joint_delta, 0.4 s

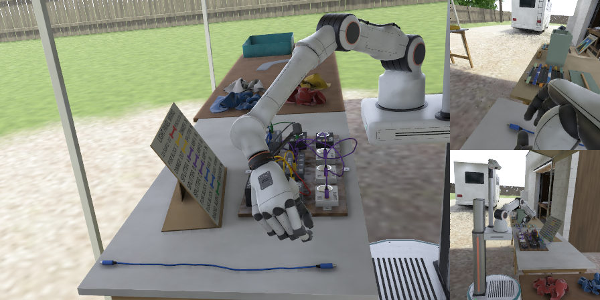R joints -50 63 59 37 67 -80, 369 672 76, -50 0 -87, 1 100 0, 11, tips 24 44 155, 25 90 156, 8 62 105, -14 57 93, -30 55 85. Torso joints 586. Base. Camera 337 1661 687, 20 -91 -36, -98 -17 -11

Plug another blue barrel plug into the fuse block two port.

R497517497516489485499t500500500i500499500m500500500r500500500l501500499 B500500500
